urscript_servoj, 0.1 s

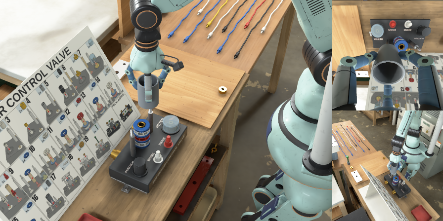R joints -31 18 103 -4 54 -27, 407 236 224, 0 -1 -100, 51 86 -1, 52, tips 0 -34 147, 30 18 146, -29 17 146. Torso joints 309. Base. Camera -49 1047 1067, 31 -63 -71, -89 -45 1
servoj([-0.5355, 0.3214, 1.7983, -0.0693, 0.9502, -0.4651])
rq_move(161)
set_thumb([0.000, -0.034, 0.147])
set_index([0.030, 0.018, 0.146])
set_middle([-0.029, 0.017, 0.146])
set_torso([0.309])
set_base([0.000, 0.000, 0.0000])

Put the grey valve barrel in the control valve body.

servoj([-0.5947, 0.3759, 1.7549, -0.0666, 0.9379, -0.4078])
rq_move(187)
set_thumb([0.000, -0.017, 0.141])
set_index([0.010, 0.004, 0.138])
set_middle([-0.010, 0.006, 0.139])
